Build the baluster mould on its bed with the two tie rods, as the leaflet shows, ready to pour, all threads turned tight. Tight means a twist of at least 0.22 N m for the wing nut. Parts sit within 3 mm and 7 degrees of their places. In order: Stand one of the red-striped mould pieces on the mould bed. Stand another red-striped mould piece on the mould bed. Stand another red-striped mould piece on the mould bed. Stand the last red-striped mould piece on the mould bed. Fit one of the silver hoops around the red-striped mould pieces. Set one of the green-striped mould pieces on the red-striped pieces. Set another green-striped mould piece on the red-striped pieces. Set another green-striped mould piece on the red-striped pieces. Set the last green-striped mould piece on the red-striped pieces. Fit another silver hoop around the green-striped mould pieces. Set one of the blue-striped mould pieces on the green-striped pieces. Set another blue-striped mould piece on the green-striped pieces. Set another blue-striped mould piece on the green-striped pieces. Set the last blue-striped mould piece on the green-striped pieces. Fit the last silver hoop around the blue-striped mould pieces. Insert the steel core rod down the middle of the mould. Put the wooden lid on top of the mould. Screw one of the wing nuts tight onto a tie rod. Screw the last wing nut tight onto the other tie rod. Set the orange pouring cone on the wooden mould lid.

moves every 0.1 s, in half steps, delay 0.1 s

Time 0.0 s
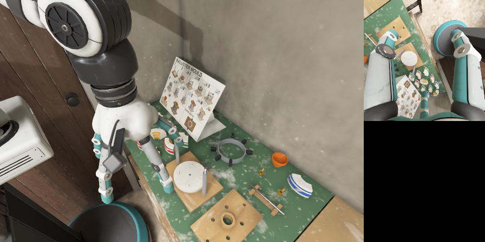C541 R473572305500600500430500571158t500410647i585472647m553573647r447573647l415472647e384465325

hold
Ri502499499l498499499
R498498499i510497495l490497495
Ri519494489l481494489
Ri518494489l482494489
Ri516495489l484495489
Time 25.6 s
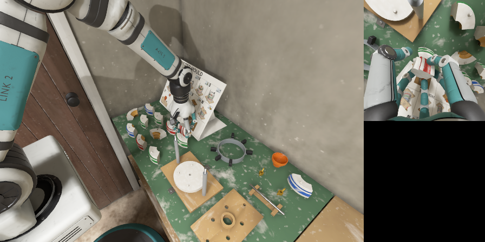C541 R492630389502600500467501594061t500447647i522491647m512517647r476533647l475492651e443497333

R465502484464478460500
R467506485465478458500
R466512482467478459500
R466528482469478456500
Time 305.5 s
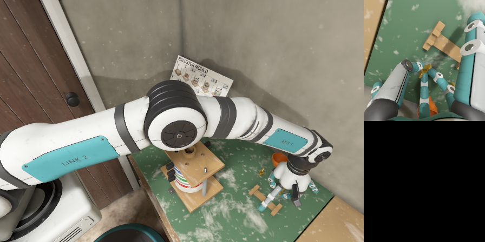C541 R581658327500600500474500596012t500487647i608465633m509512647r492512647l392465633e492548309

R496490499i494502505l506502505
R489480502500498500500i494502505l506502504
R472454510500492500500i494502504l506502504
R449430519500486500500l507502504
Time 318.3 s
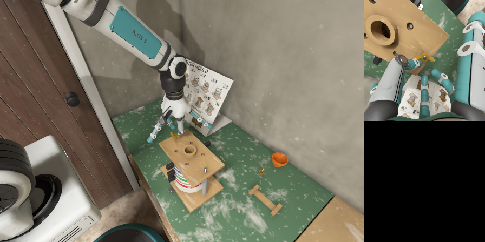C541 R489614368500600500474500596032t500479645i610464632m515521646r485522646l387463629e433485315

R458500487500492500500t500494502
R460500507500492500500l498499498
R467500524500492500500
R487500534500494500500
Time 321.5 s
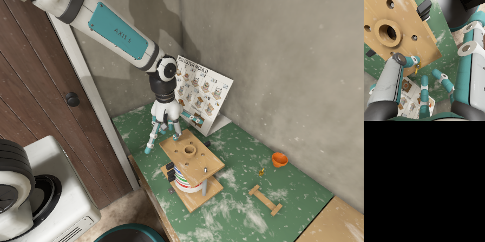C541 R482611363500600500441500581038t500471647i610464632m515521646r485522646l387463629e427482310

R514496493
hold
hold
hold
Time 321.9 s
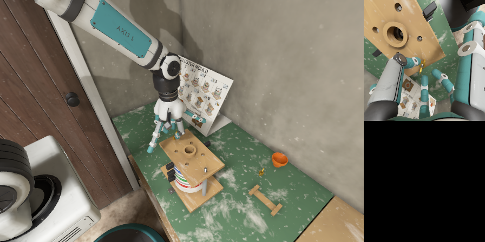C541 R485610362500600500442500581036t500474647i610464632m515521646r485522646l387463629e428482310

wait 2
Rt500503500i503499498m498498500r501497500
Rt500505500m498497500r502496500
Rm498497500
Rt500505500m498497500r502496500
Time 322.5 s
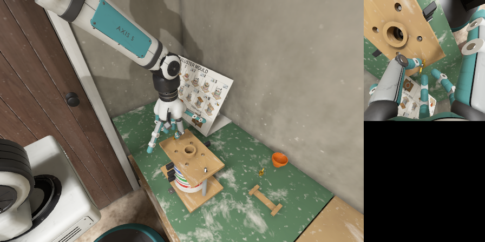C541 R485610362500600499442500581030t500478647i612464630m514519646r486519646l387463629e428482310

Rm497497500r502496500
Rt500502499m499499499r501499499l501500501
Rt500507496i497501503m496495497r504495497l503501502
Rt500501500i501500500m499499500r501499500l501500500
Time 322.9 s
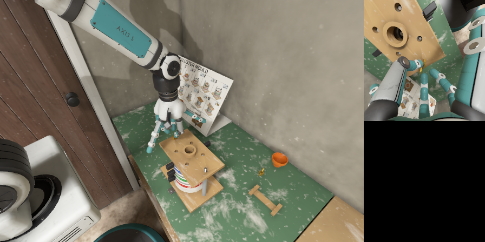C541 R485610362500600499442500581022t500482646i613463629m511516646r488516646l387463629e428482310

R501498498502492501500t500502500i499500501m499498500r501498500l500501500
R499500497502478501500t500505498i496501504m497496498r503496498l504501503
R501506496500476500500t500509495i493502506m495493496r505493496l505502504
R501512496501486498500t500497501i503499497m502502501r499502501l498499499
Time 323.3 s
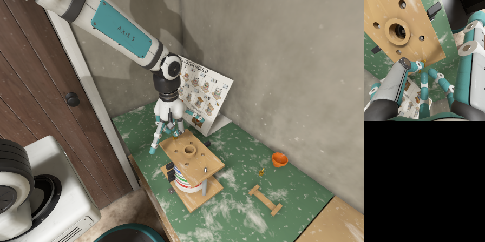C541 R485611362499600500434500575012t500487644i609464633m509512644r491512644l391464632e428482310

R499516497t500493504m503504503r497504503l496499497
R499516497500500500500
R498514499500508500500
R499508502500520500500
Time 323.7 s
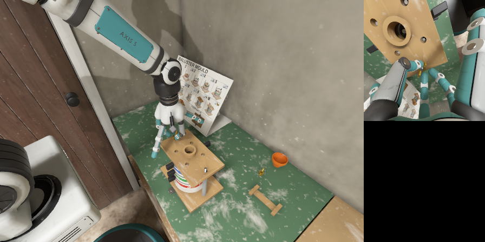C541 R485614362500600500432500573019t500483646i613463629m511514646r490514646l388464630e429483311

R497502501500540500500t500499500
R499500502500560500500
R499498502500574500500
R499498502500580500500
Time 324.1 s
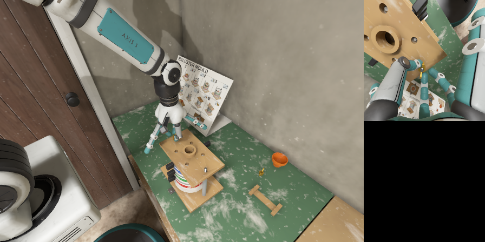C541 R485615363500600500460500592021t500481647i613463629m511515646r490515646l388464630e430483312

R499498502500580500500
R499498502500580500500t500502499
R502498501500580500500
R502498501500582500500t500503499
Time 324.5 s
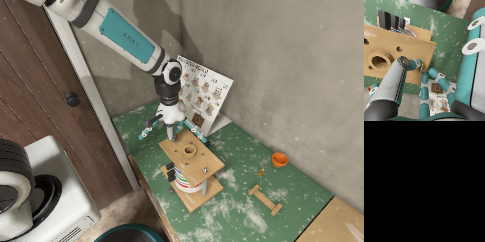C541 R485615364500600499518501598021t500480647i613463629m511515646r490515646l388464630e430483313

R502498501501582498500r498499501
R502498501501580498500t500504499
R502498501502580501500t500505498r495498500
R501500503502582501500r495497500
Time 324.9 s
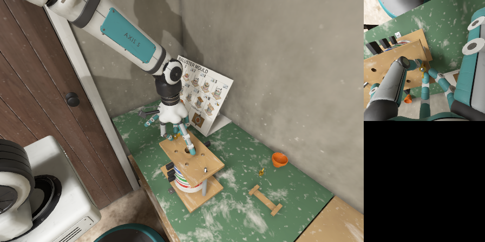C541 R486615364500600499570500572022t500479648i613463629m511515646r493517647l388464630e431484313

R501500503500572500500r494497500
R499498504501552498500t500506497
R501498506501532498500r490494501
R500498507503516499500t500507497r488493501
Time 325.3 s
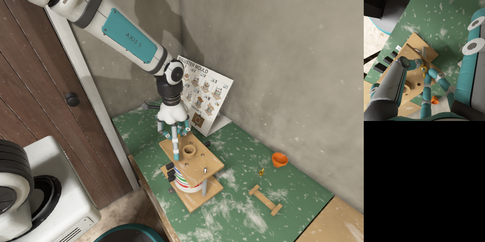C541 R487615363500600499594500535023t500479648i613463629m511515646r497519646l388464630e431484313

Rr486492501
Rt500508496r485492500
Rt500509496r484491500
R498498506501488498500t500505496m502503500r481494500
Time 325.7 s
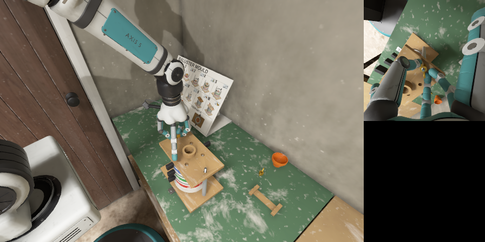C541 R487615363500600499595500532023t500479647i613463629m511515646r496519646l388464630e431484313

R497496508501462498500r480494500
R496494507500452500500t500504496r480495500
R496488502502460501500r483496500
R497478501502476501500t500504497r485496500
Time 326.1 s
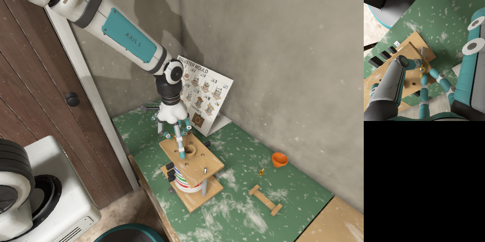C541 R486615364500600499583500556028t500479646i613463629m513517646r485518646l388464630e431484314

R499470497
R517468497501506498500t500501499i499500501m499499499r509502499
R544470491500520500500t500502500i496501504m497496498r514501498l503501503
R576476483500536500500t500502500i494502505m497496498r513500498l506502505
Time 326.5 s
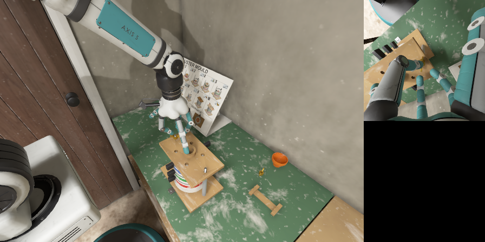C541 R488609364500600500581500558028t500482644i613463629m513517646r479516646l388464630e429483311

R606488477500550500500t500496503i501500499m501501501r504503501l499499499
R623496473500558500500t500496502l497499497
R627500474500560500500t500496502r500501502
R626502473501560498500
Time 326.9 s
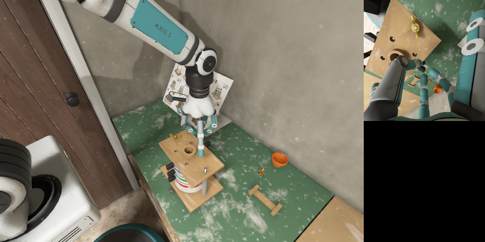C541 R511607360499600500597501524027t500479646i612464630m512517646r486519646l388464630e439487313

R627506471499560497500r501499500
R624522472498560499500m500501500
R620548474500556500500
R614570477501554498500
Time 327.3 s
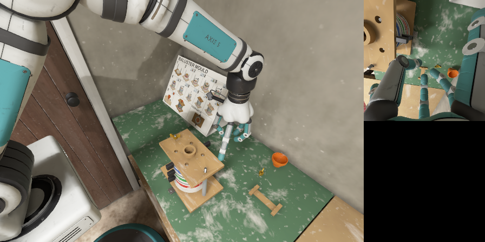C541 R538611354499600500598501480028t500478647i613463629m513518646r487518647l387463629e456497316

R608582478499552497500
R602590479499548497500
R596598482499544497500
R575600485499536497500
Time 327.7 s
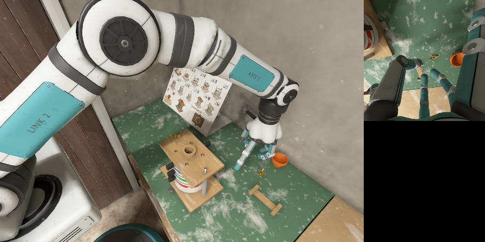C541 R562629350499600500584501445028t500478647i613463629m513518646r487518647l387463629e476516318

R547596490501524496500
R522574495502512497500
R504544501
R499520502
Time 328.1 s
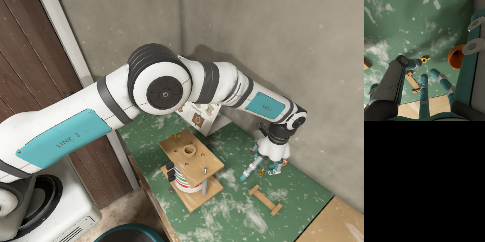C541 R571647348499600500574501433028t500478647i613463629m513518646r487518647l387463629e486535318

hold
hold
hold
hold
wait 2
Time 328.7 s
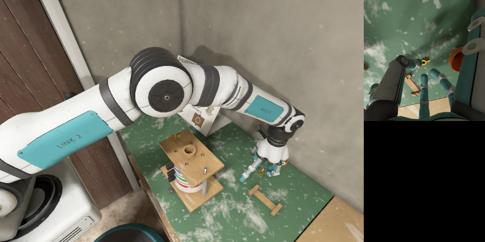C541 R571649348500600500574500433028t500478647i613463629m513518646r487518647l387463629e487537319

hold
hold
hold
R496498499
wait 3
R498500499
R497506498
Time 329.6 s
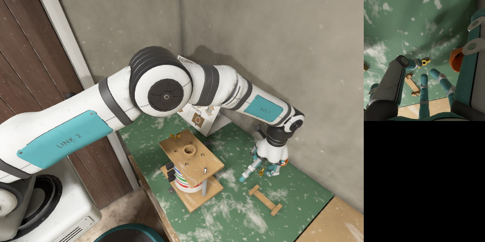C541 R571649348500600500574500433028t500478647i613463629m513518646r487518647l387463629e486537319

R495516497
R495526497
R498530499
R498528499
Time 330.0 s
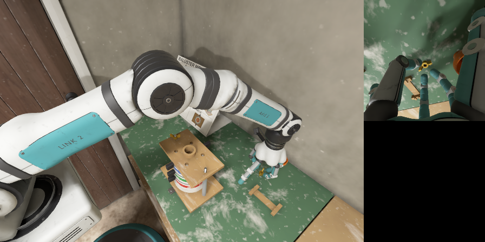C541 R570653348500600500574500433028t500478647i613463629m513518646r487518647l387463629e487539319

R498520499
R498510499
hold
hold
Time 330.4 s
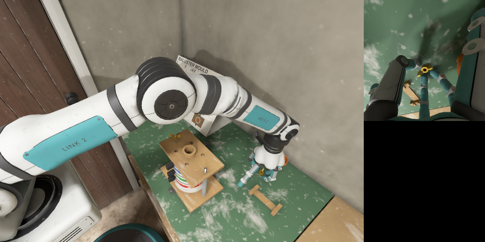C541 R571658348500600500574500433028t500478647i613463629m513518646r487518647l387463629e488542319

hold
Rt500504500m498497500r502497500
Rt500505500m498496500r503496500
Rt500505500m497496500r503496500
Rt500505500m497496500r503496500
Rt500505500m497496500r503496500
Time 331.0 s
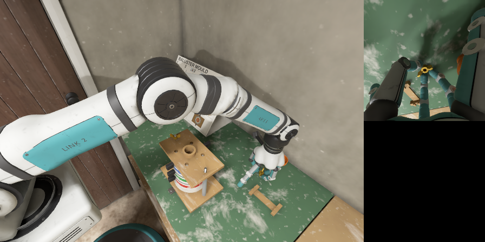C541 R570658348500600500574500433020t500483647i613463629m511515647r489515647l387463629e488542319

Rt500505500m497496500r504496500
Rt500500499m500499500r502497500
Rt500504497i499500501m498497497r502497497l501500501
Rt500508495i495502504m496495496r504495496l504501504
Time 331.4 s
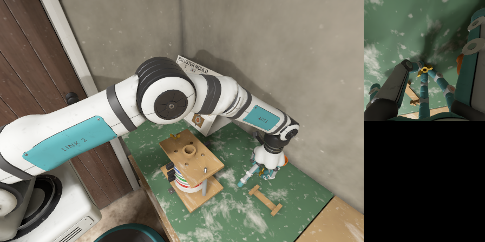C541 R571657348500600500574500433014t500485648i613463629m509513648r491512648l387463629e488542319

Rt500508496i494502505l506502505
Ri494502505r503496498l506502505
Ri494502505l506502505
R498494499t500506497i494502505m497495497r503496497l506502505
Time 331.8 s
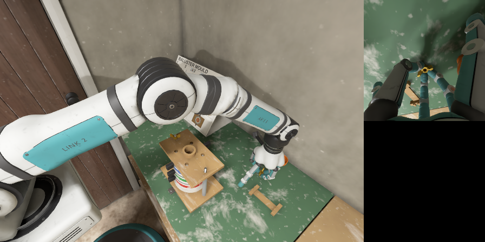C541 R570658348500600500574500433013t500486646i607465634m509512646r492511647l393465634e488542319

R498488499i494502504l506502505
R497468498i494502504l506502504
R496442499i494502504
R484418495498498499500i493502504
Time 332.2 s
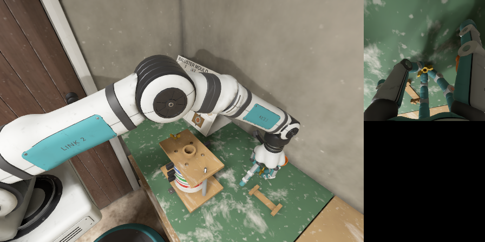C541 R570655348500600500574500433013t500486646i600468639m509512646r492511646l399467639e487540319

R463404487500494500500l503501502
R441398480500492500500i496501502l504501502
R422402473500490500500i496501502m497494497
R409410467499488502500t500508496r504495497l503501502
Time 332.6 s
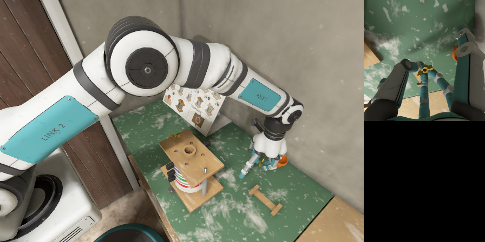C541 R564636345501600500577500436013t500486646i594470643m509512646r492511646l404469642e480522316

R405414466499488502500i497501502m497493497l504501502
R403416465499488502500t500509495i498501501m496493496r504494496
R402418464499486502500l502501501
R397430463499486502500l502501501
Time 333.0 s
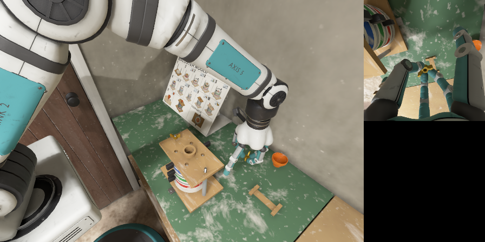C541 R544618338501600500582499442012t500487646i590471645m509512647r492511646l408470644e462500310

R391448462501486503500r504495497
R392470460501486503500
R400488463499486502500
R425498472499490502500
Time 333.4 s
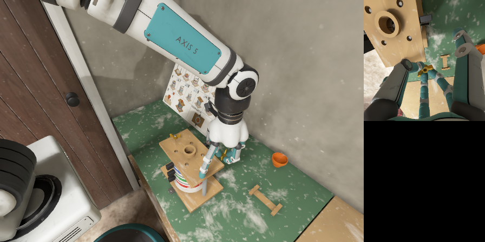C541 R522607331501600500587500451012t500487646i589471645m509512647r492511646l410471645e442486303

R453498484499494502500t500507496r503496497l501500500
R479498491t500506497m497494497r502496498
hold
Rr502497498l499500499
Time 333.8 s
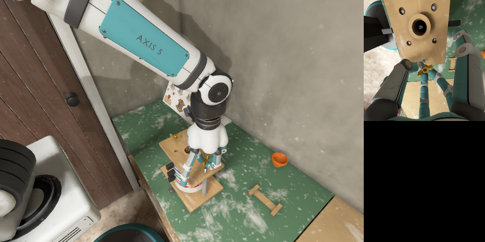C541 R511606327501600500590499456012t500487646i589471645m509512647r492511646l411471645e433482301

Ri501500499
hold
hold
hold
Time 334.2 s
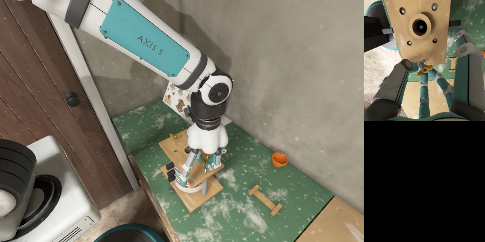C541 R511606327500600500590500456013t500486646i590471644m509512647r492511646l410471644e434482301

hold
R498506496504498501500
R497512493508498498500
R497516493507498500500
R498516496
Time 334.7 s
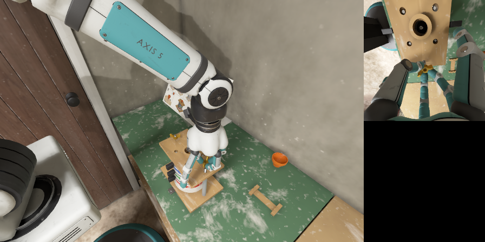C541 R511608326500600502590501457013t500486646i590471644m509512647r492511646l410471644e434482300

R499514497
R498510499
R498508499
R498508499
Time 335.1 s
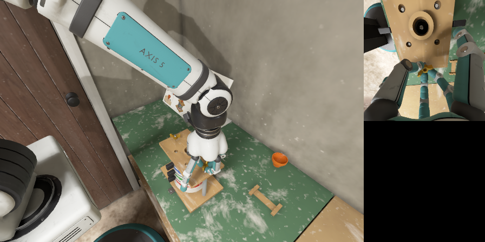C541 R510611326500600504590502457013t500486646i590471644m509512647r492511646l410471644e436483300

R499506497
R499504497
R498502499
hold
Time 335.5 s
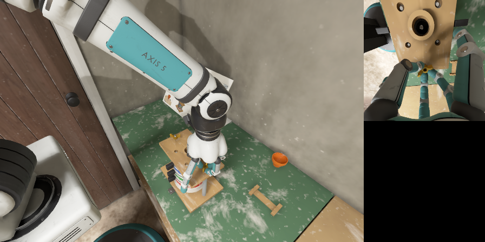C541 R510613326500600504590502457013t500486646i590471644m509512647r492511646l410471644e437483301

hold
hold
hold
R498502499
R498506499
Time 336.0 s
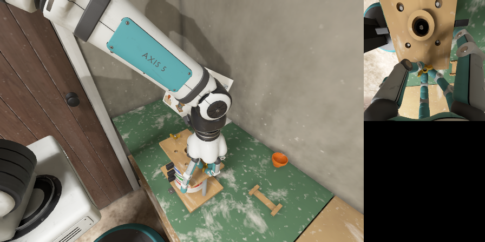C541 R510613326500600504590502457013t500486646i590471644m509512647r492511646l410471644e437483301

R498508499
R498506499501502498500t501506497m496493496r502497499l499500500
R498502499501510498500
R498498499500524500500
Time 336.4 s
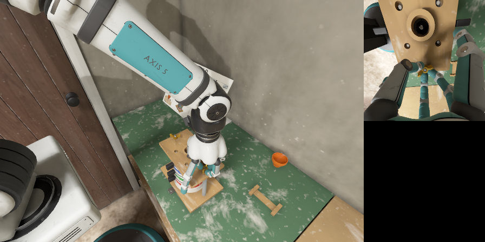C541 R510614326500600504590501457013t500487646i590471644m509513647r491512646l410471644e438484301

R498498499500552500500
R497500501500578500500t501506497i499500501r502496498l502500501
R497498501500590500500
R497498501500588500500t501507496m493494495r502493497
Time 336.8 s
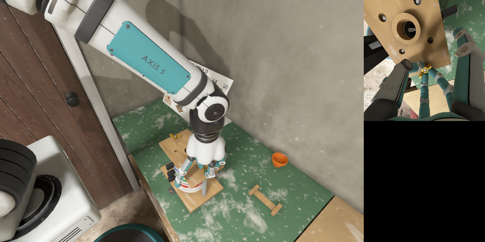C541 R510614326502600503569501428013t500487646i590471644m510511647r492513647l409471644e437484301

R497498501500566500500t501508496m492494495
R498498499500538500500t501508496r502492496
R498498499500518500500t501507496
Rt501507496m492494495
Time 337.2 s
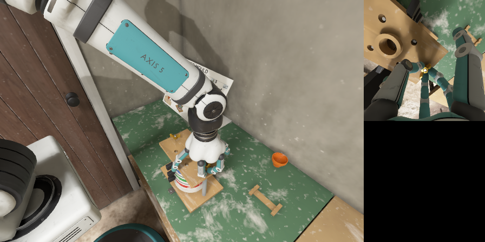C541 R510614326503600502528501404012t500487646i589471645m510511646r492513647l411471645e437483301

Rt501506496
Rt501507496
Rt501506497m494495496r502494497
R499498497498500503500t500502499m498498499r501498499
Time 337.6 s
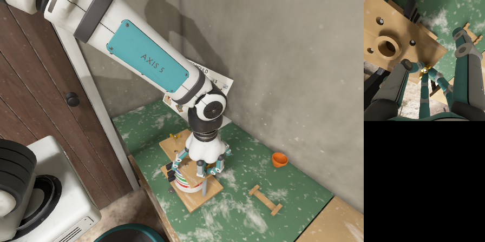C541 R510615326503600502525501403012t500487646i589471645m510511646r492512647l411471645e437483301

R502496494496500507500t500499500m500501500r500501500
R502494494m500501500
R501496491t500500499m501501500r499501500
R501496491m501501500r499502500
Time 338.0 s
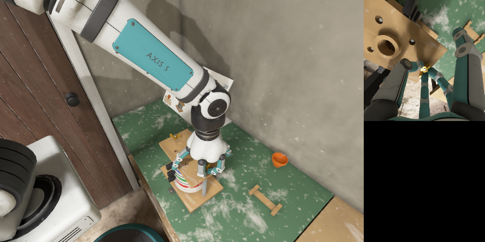C541 R511614326500600500525500403015t500484647i589471645m510512647r492513647l411471645e438484302

R503496492t500499499m502503500r498503500
R509496494t500496498i508497496m504506500r496505500l492498496
R518498495t500492498i515495491m505508500r494507500l485495491
R525498488t500492498i515495491l482494489
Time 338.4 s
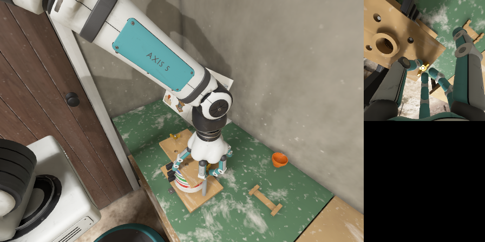C541 R512614325500600500525500403022t500479647i591470644m512514646r490516647l409470644e438484302

R527500477i513496491m502504500
R518498466t500499501i510497492l491497493
R503500459l494498495
R484500463t500505500i504499496r499500500
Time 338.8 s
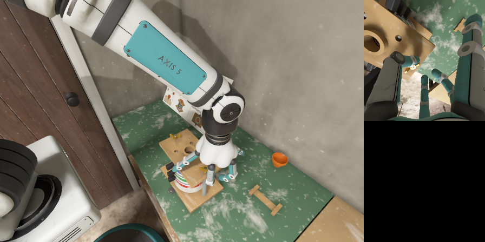C541 R517614321500600500525500403039t500469646i608465633m516520646r486521647l392464633e441485301

R465500472t500507499
R453500491t500506499i502499498
R455498511i504499496
R469500530i504499496
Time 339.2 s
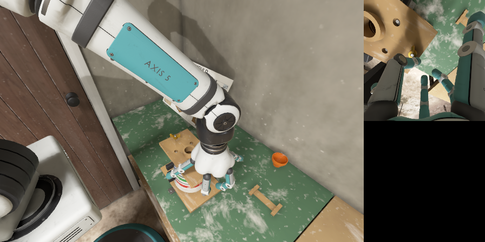C541 R512614316501600500525500403035t500476646i610464632m516521646r485521647l388463630e437483298

R488502540t500497501i502499498
R511502538t500495501i502499498l499500499
R526500529t500494502
R537500510t500494502i501500499
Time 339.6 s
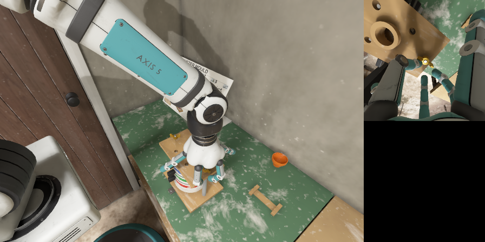C541 R509614322500600500525500403033t500478645i612464630m516521646r485521647l388463630e437483300

R540500493l498499498
R532500473t500497500
R516498461500498500500
R496498459500496500500t500502499l499500499
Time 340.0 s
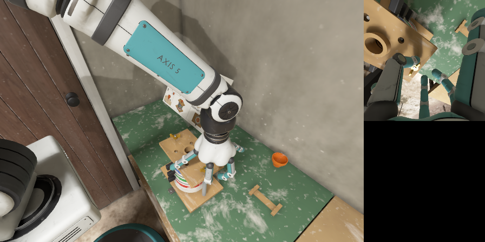C541 R516614322500600500525500403039t500470648i613463629m516521646r485521647l388463630e442485301

R477498466500492500500t500505499
R462500482500484500500t500507498
R451502499499478502500t500506498
R464498522500470500500
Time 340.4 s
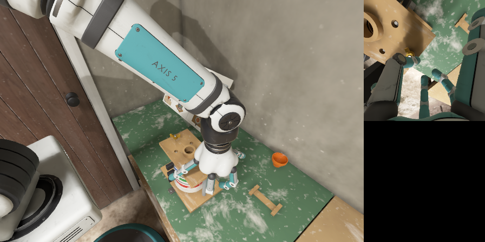C541 R514614316500600500531500405036t500473647i613463629m516521646r485521647l389464631e439484299

R481500536499464502500
R505502544499460502500t500497502
R525502543500458500500t500495502
R541500529500456500500t500495502
